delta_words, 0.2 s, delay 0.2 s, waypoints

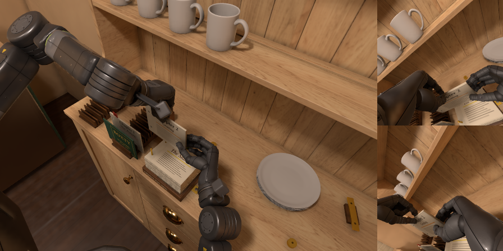R 5 511 381, -76 2 65, 65 0 76, 12, tips 15 33 124, 21 60 126, 4 61 125, -13 61 121, -28 63 109. L -49 460 426, 5 100 8, -56 10 -82, 0, tips 16 -40 124, 18 -55 126, 6 -45 63, -10 -43 56, -22 -41 51. Base. Camera 726, 2 76 65, 100 -3 0

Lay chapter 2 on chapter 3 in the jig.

R down 3 near 1 close 12t500504500i500491499m500493500r500494500l500493500 L down 3 near 1t503485495i501515494m500501501r500500500l501501501 B500500500
